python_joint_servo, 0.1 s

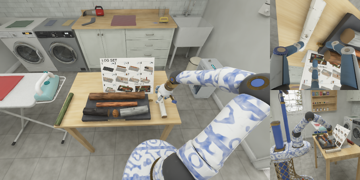R joints 62 45 64 116 -51 37 -55, 516 -50 118, 23 16 -96, 7 98 18, 70, tips 0 -43 147, 37 21 147, -37 22 147. Torso joints 568. Base. Head -2 49. Camera 18 147 770, 66 -3 -75, -4 -100 0
arm.servo_j([1.075, 0.791, 1.110, 2.029, -0.887, 0.652, -0.964])
arm.gripper.move(0.070)
arm.move_thumb(0.000, -0.043, 0.147)
arm.move_index(0.037, 0.021, 0.147)
arm.move_middle(-0.037, 0.022, 0.147)
torso.move(0.568)
base.move(0.000, 0.000, 0.000)
head.move(-0.041, 0.850)

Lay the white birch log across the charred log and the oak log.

arm.servo_j([1.065, 0.820, 1.055, 2.027, -0.961, 0.605, -1.006])
head.move(-0.044, 0.850)
